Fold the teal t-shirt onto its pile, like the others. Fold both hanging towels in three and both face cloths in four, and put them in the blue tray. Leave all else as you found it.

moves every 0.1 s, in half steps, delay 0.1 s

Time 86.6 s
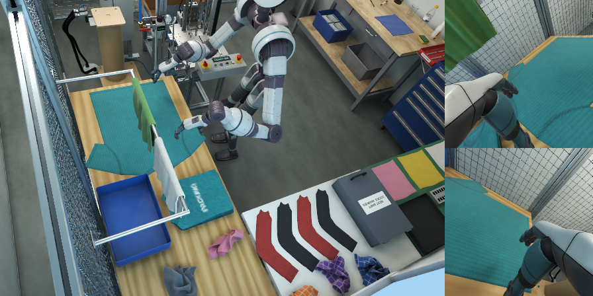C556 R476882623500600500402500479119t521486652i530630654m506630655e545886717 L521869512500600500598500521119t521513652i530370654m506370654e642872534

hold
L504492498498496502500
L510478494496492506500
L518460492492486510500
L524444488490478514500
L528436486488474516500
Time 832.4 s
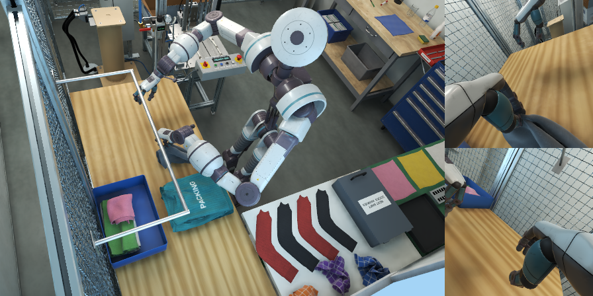C556 R450878573481597482428474436052t522522653i530594655m506595654e545810690 L486888504499600500588501453000t514460653i530444652m506437656e591837411

L468518518498500496500
L466518518496500496500
L466518518496500496500
L468518518498500496500
L468518518498500496500
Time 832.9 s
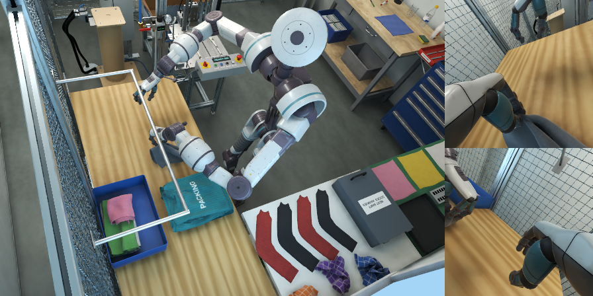C556 R450878573481597482428474436052t522522653i530594655m506595654e545810690 L477893509503600498588496453000t514460653i530444652m506437656e582838419

L468518520e466496530
L466516518496500498500
L466516518496500496500
L466518520498500496500
L466516518498500496500
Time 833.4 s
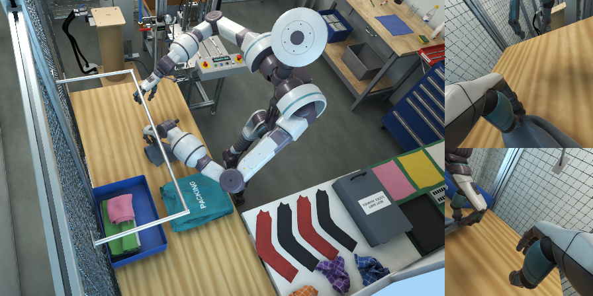C556 R450878573481597482428474436052t522522653i530594655m506595654e545810690 L468898514507600496588491453000t514460653i530444652m506437656e573837427

L466514518
L466512518496500498500
L466514518496500496500
L464512520
L464512520498500498500
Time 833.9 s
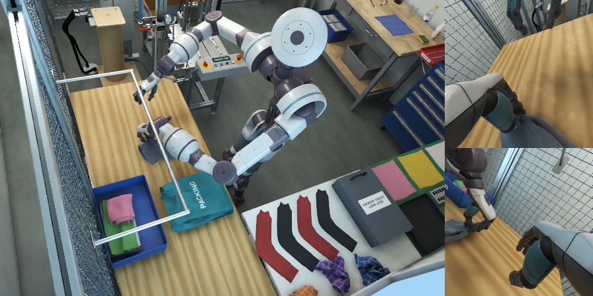C556 R450878573481597482428474436052t522522653i530594655m506595654e545810690 L459902518511599494587487453000t514460653i530445652m506437656e565837437

L464512518498500498500
L464510518498500498500
L466508518498500498500
L472506516498500498500
L478504510
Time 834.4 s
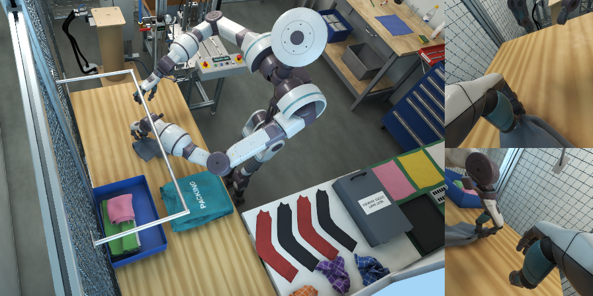C556 R450878573481597482428474436052t522522653i530594655m506595654e545810690 L450905523514599492587484453000t514460653i530445652m506437656e557835449

L488502506
hold
hold
hold
hold
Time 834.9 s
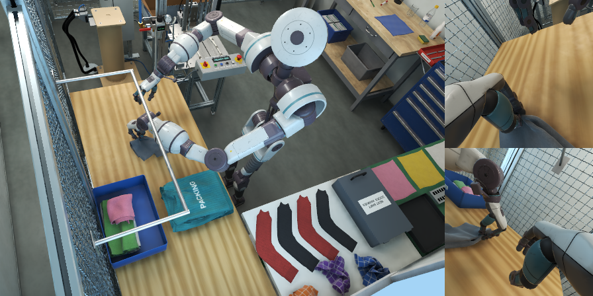C556 R450878573481596482428474436052t522522653i530594655m506595654e545810690 L447905525515599492587483453000t514460653i530445652m506437655e555835452

hold
Lt510468488i499512494m501510494
Lt508486496i500492502m500495498
Lt507507500i501475503m500484500
Lt507516501i501470502m500479500
Lt506519501i500476500m500482499
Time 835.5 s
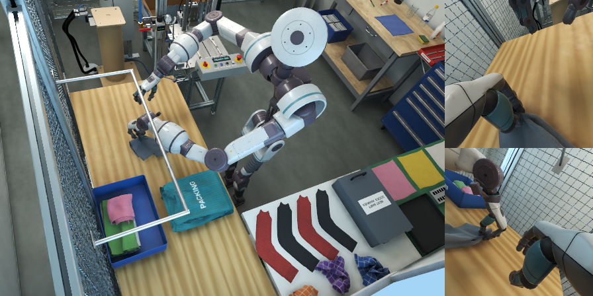C556 R450878573481596482428474436052t522522653i530594655m506595654e545810690 L447906525515599492587483453004t517457652i529435655m506430655e555835452

Lt502511500i500486499m500487499
Lt500503500i500495500m500494500
Lt499499500
hold
Lt500499500
hold
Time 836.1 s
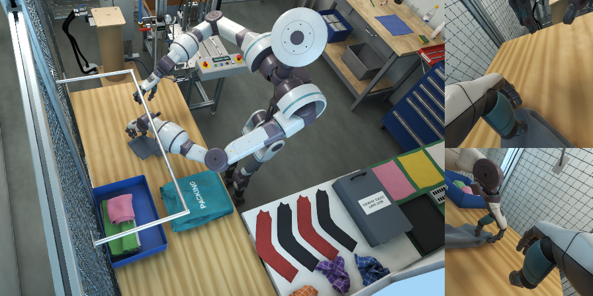C556 R450878573481597482428474436052t522522653i530594655m506595654e545810690 L447906525515599492587483453043t521473653i530410655m506410655e555835452

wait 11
L500490500
L500472500
L498456498e492476486
L500452498
L500462500
L502484500500500498500
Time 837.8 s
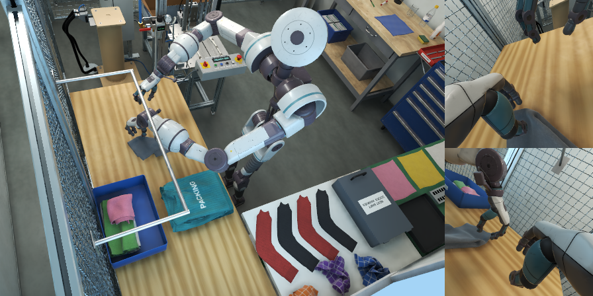C556 R450878573481596482428474436052t522522653i530594655m506595654e546809690 L447898525514599492587484453043t521473653i530410655m506410655e554831450

hold
hold
hold
L506492498502496504500
L512480492504490508500
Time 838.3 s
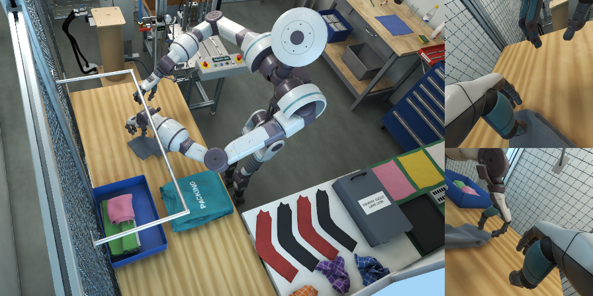C556 R450878573481597482428474436052t522522653i530594655m506595654e545810690 L447896525515599492587483453043t521473653i530410655m506410655e553830449

L520468482506484512500
L524460472508482516500
L524458466508480518500
L520458464506480516500
L516462466504478514500
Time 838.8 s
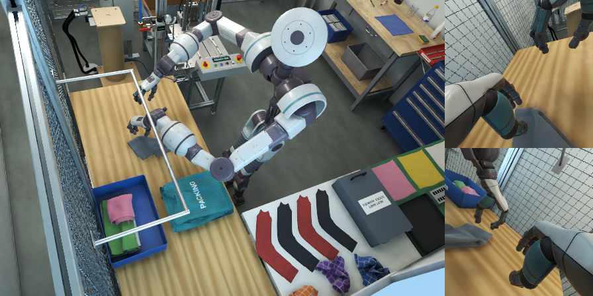C556 R450878573481596482428474436052t522522653i530594655m506595654e546810690 L451887519503600498594496465043t521473653i530410655m506411655e562833437

L514468464504474512500e530506464
L512470460502474510500
L513468454500474510500
L513468454500474510500
L513472454502476508500
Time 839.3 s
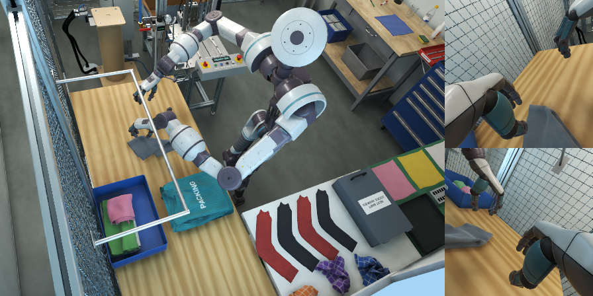C556 R450878573481596482428474436052t522522653i530594655m506595654e545809690 L455877509492600501599508488043t521473653i530410655m506410655e571835428

L510476462500482506500
L506484472500486504500
L502492488
L500498496
L500500500498500500500
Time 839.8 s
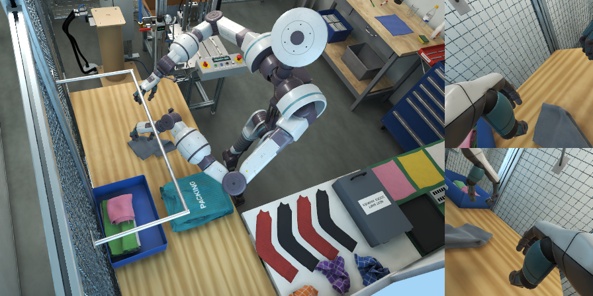C556 R450878573481596482428474436052t522522653i530594655m506595654e545810690 L457872500486599500599514503043t521473653i530410655m506411655e576837424

hold
hold
Rt500502500i500498500m500498500 L504496482500498500500t500498500i500503500m500502500
R500500498502500498500t500505500i500495500m500495500 L510492462500496502500t500495500i500507500m500505500e520490474
R502500490i500495500 L515488438500494502500t500495500m500505500e532488460
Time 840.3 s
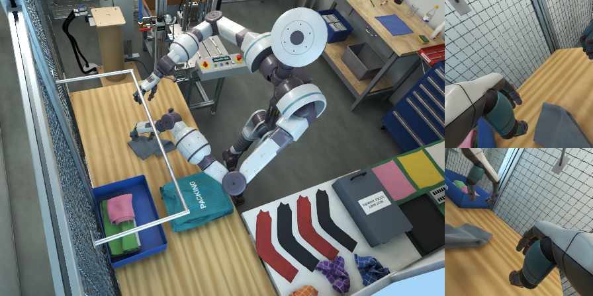C556 R450878573481596482428474436052t522522653i530594655m506594654e545810690 L457872499486599499599514504042t521473653i530411655m506411655e577837423

R504500482502500498500t499500500i500499500m500499500 L519486424500494502500t500495500i500507500m500505500e541488454
R504504478504500498500t500507499i500496500m500498500 L521490414500492502500t500495500i500507500m500505500e545488453
R502502474504500498500t500501500i500499500 L519488414500492502500t500496500i500507500m500505500
R504502470t500503500i500498500m500499500 L517488414500492502500t500496500i500507500m500506500
R506504468502500498500t500509498i500493498m500496499 L517492414500492502500t500495500i500507500m500506500
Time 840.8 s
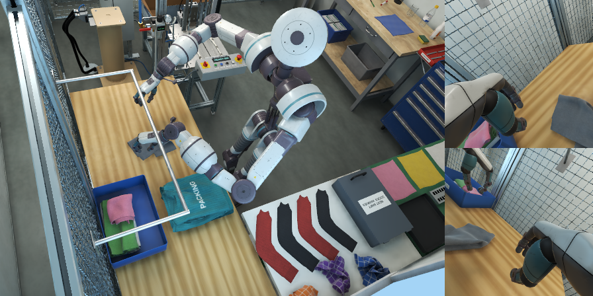C556 R450879568483597485427477435039t522529653i530588655m506589654e543814687 L462868480484599498598516510024t522465653i530422655m506419655e587833411

R506504466502500498500t500499500i501500500m500499500 L517496412500492502500t500495500i500507500m500506500
R506502464502500498500i500502500 L517496412500492502500t500495500i500507500m500506500e544480463
R506504460502500496500i500504501 L515500414500492500500t500495500i500507500m500506500
R507504456504500496500 L513500412500492500500t499495500i500505499m500506500
R507506450504500496500 L511504412500494500500t499495500m500506500
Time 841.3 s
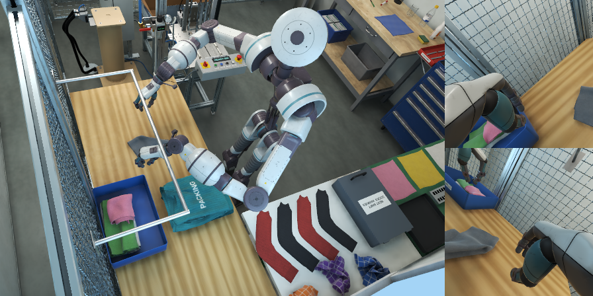C556 R452880559485598486427480435039t521528653i530588654m506588654e540821681 L466867457483598497597518517008t522459653i530432656m506428655e600829401

R509508442504500496500 L507502410500494500500t500495500m500506500
R509508436 L505502412500494500500t500494500e532480474
R509508432504500498500 L503504412500494500500t500494499e528478476
R509510430504500498500 L503504410500492500500t501492497i500505498m500503498e526482480
R511510428504500496500 L501504412500492500500t502484494i500511496m500505497e524484484
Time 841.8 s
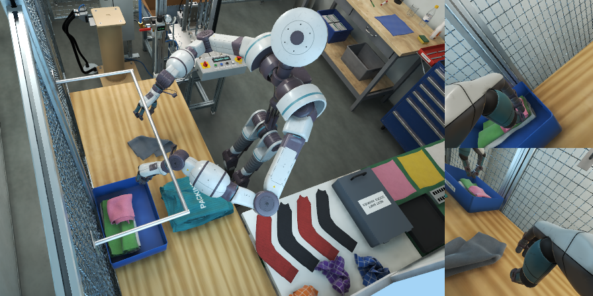C556 R454882544488599490426484434040t521527653i530588655m506588654e535833668 L468868433483598496596517523000t521451654i530435655m506436655e609825395

R511512428 L501506410500494500500t502479492i499515494m500506496
R509512428502500498500 L499504412500494502500t501487496i499510497m500503499
R511516432504498496500 L501508412498492500500t501496499i500504499m500499501
R511516436504500496500 L501508414498492500500t501501499i500501499m500498501
R509518440504500496500 L499508412t500501499i500501499
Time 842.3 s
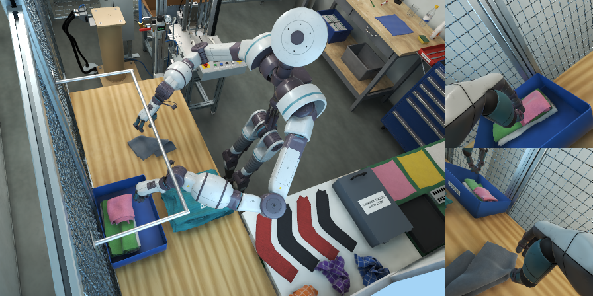C556 R457885525492599492426489434040t521527653i530588655m506588654e529843651 L468869410483598495594517529000t521448653i530436655m506439653e614822391

R509522440 L501510410500496502500t500499499e510486490
R507524442502500498500 L501514412500494500500e508486490
R509526442504500498500 L499516414500494500500e502490494
R509532446504500496500 L497520414500494500500
R507532450502500496500 L495520416498494502500
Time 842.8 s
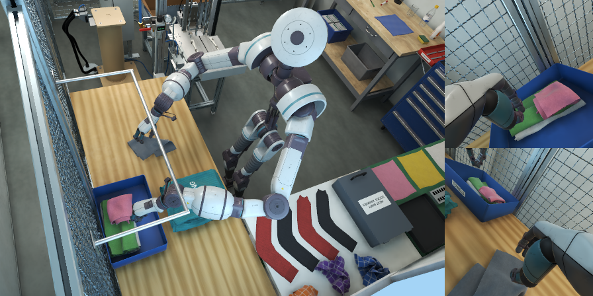C556 R460891510495600496426493433040t521527653i530588655m506588654e525851636 L468873386484599494593517533000t520450652i530436654m505437654e616819389

R506532460502500498500 L495520434
R506526472502500498500e496508472 L497518454500496500500t501498500
R502512486 L498506476
Li500502500
hold
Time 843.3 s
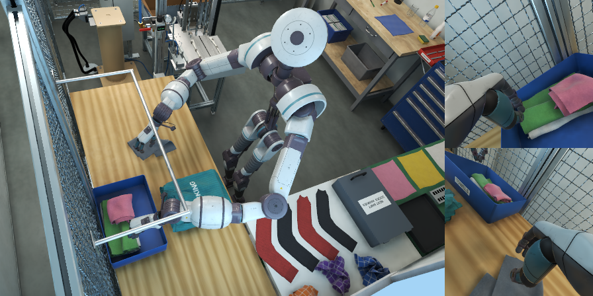C556 R461898500498600498425497433040t521527653i530588655m506588654e524854626 L467877371484599494592517537000t520450652i530435654m505437654e614819390

hold
R500500500 L494508496i500502499
L486518490500500498500
L478530484500500496500
L470534480500500496500
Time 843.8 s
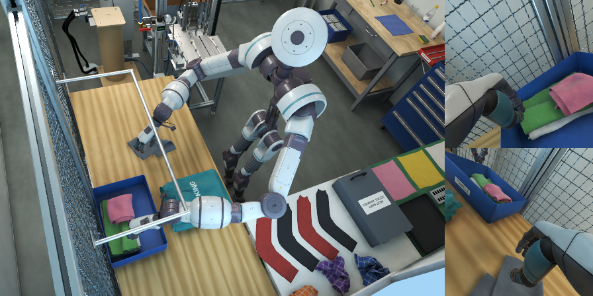C556 R461898501498600498425497433040t521527653i530588655m506588654e524854626 L466879370485599494592516537000t520450653i530436655m505437654e613819391

L470540480502500494500t501497499i499503499
L476544480502500492500
L482548484500500494500
L488550490500500496500t501497500
L494542496
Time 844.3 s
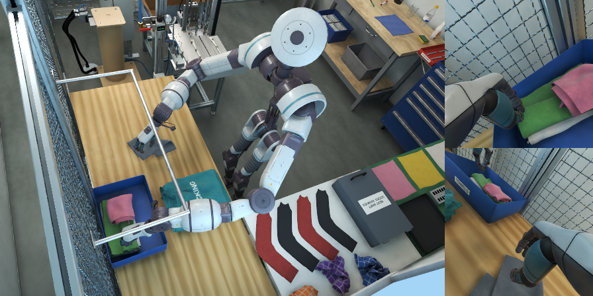C556 R461898501498600498425497433040t521527653i530588655m506588654e524854626 L459890365490599496593510536000t520450652i530436655m505437654e601822397

L498530496t501498499i500502499
L500514498t501498499
L500504500
L500500500t501493498i500507498m501503499
Lt503481493i499515495m501507497
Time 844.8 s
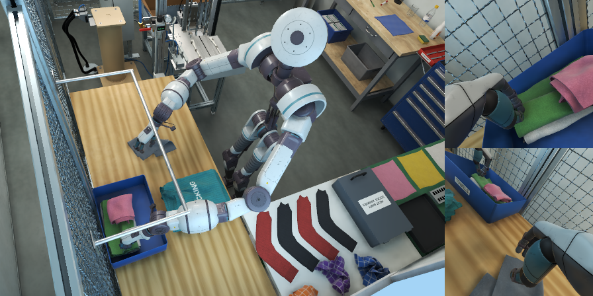C556 R461898500498600498425497433040t521527653i530588655m506588654e524854626 L458896364491600496593510537000t520450653i530436654m505437654e598824399

Lt505470487i499522490m501510495
Lt505470487i499522490
L500502500m501508496
L500506500t506471487e496494500
L500512500e496496500
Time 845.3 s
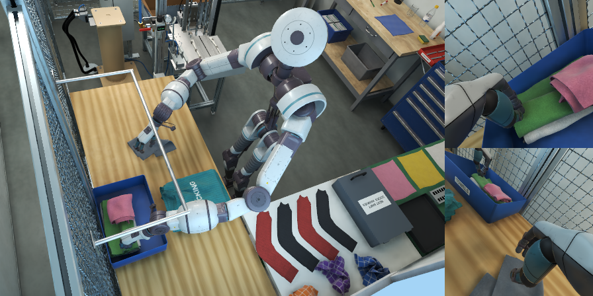C556 R461898501498600498425497433040t521527653i530588655m506588654e524854626 L458897364491600496593510537000t520448652i529437655m507439653e598824399

L500510500
L502516500
L500510500
L500510500
L500512500
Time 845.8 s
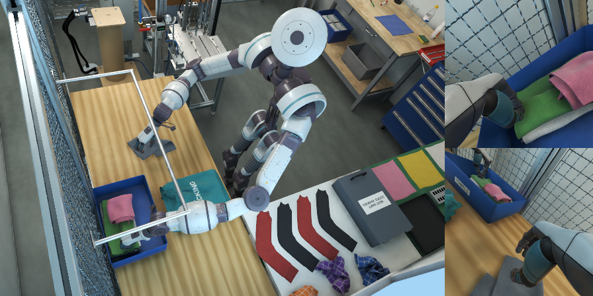C556 R461898500498600498425497433040t521527653i530588655m506588654e524854626 L458900364491600496593510537000t520448652i529437655m507439653e597824400

L500514500
L498512500
R500500500 L500514500
L500498500
hold
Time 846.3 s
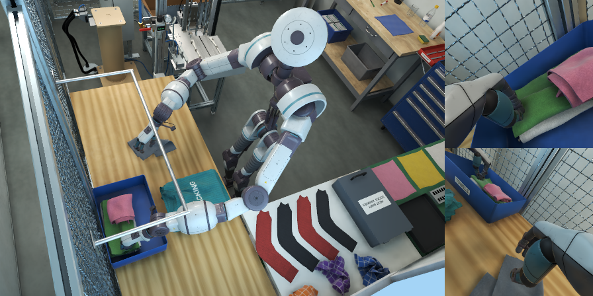C556 R461898501498600498425497433040t521527653i530588655m506588654e524854626 L459903364491600496593510537000t520448652i529437655m507439653e596825401

hold
hold
hold
hold
hold
L504502502
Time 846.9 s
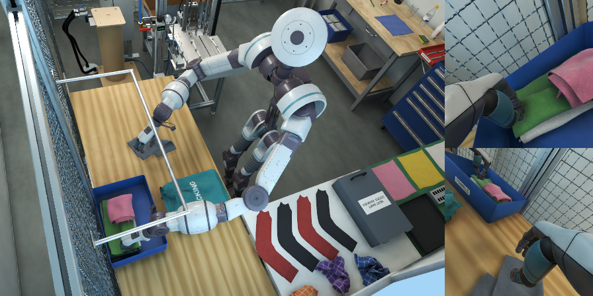C556 R461898501498600498425497433040t521527653i530588655m506588654e524854626 L458902364491600496593510537000t520448652i529437655m507439653e597825401

L510502504
L512502504
L510500504
L510502504
L510502504
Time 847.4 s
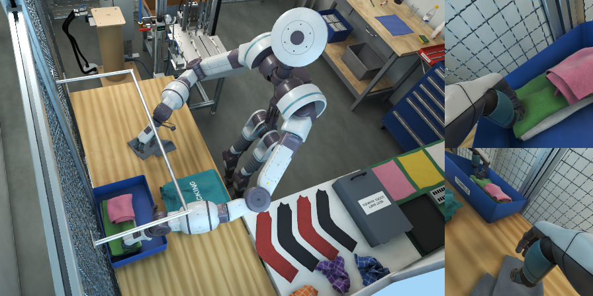C556 R461898501498600498425497433040t521527653i530588655m506588654e524854626 L461902365491600496593510537000t520448652i529437655m507439653e599826399

L512502504
L512502504
L512504506
L510504504
L510502504
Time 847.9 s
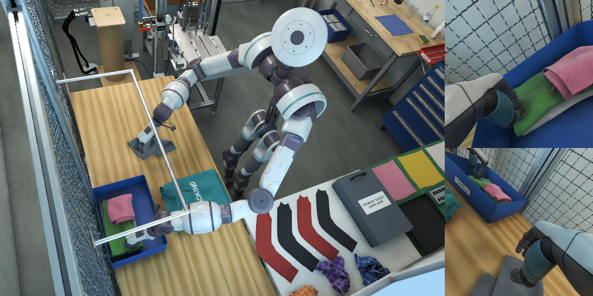C556 R461898501498600498425497433040t521527653i530588655m506588654e524854626 L464903367491600496593510537000t520448652i529437655m507439653e603826398

L508500504
L506502502
hold
hold
L500498500
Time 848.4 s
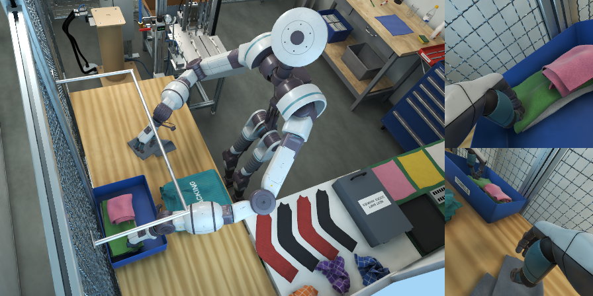C556 R461898501498600498425497433040t521527653i530588655m506588654e524854626 L465903367491600496593510537000t520448652i529437655m507439653e605827397

L500486500
L500472500
L500464500
L500464500
L502456500
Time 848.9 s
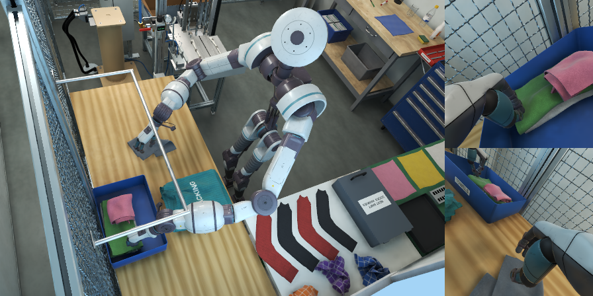C556 R461898501498600498425497433040t521527653i530588655m506588654e524854626 L465897367491599496592510537000t520448652i529437655m507439653e606825396

L504446502
L506442502t505477490i500516492m499505497
L508442504502500498500
L506442502t505476490
L504444502t504476489i497516492e508472484
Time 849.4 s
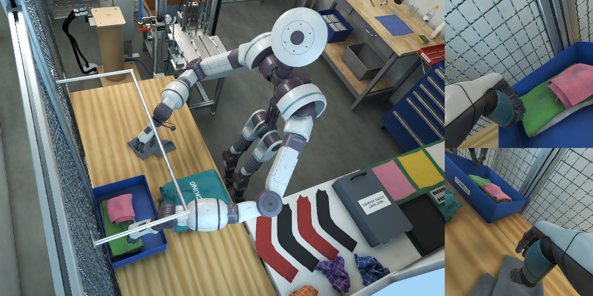C556 R461898501498600498425497433040t521527653i530588655m506588654e524854626 L467883368491600496593510537000t520447652i532438654m506440653e609820392

L504466500t503482493i498512495m501503498
Lt502490495i500508496m500501499
Lt502497498i503504498m500499500
L498500500t500503500i500499500m500497501
Lt500503500
